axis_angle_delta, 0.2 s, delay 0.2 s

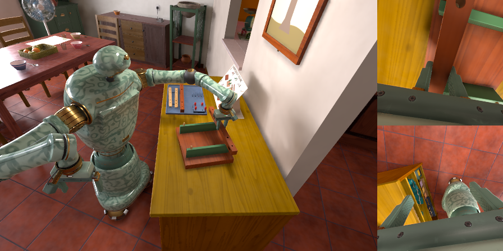R 387 -425 230, 0 0 -100, -86 -51 0, 110. L 669 263 137, -1 0 -100, -76 -64 1, 29. Base. Camera 855 -600 851, -32 70 -64, 88 46 6

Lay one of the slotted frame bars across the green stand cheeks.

right position: 0.0 0.0 0.0
left position: 0.0 0.0 -1.0; rotation: 0.89 -0.45 -0.03 0.4; gripper: 0.0
base: 0.0 0.0 0.0
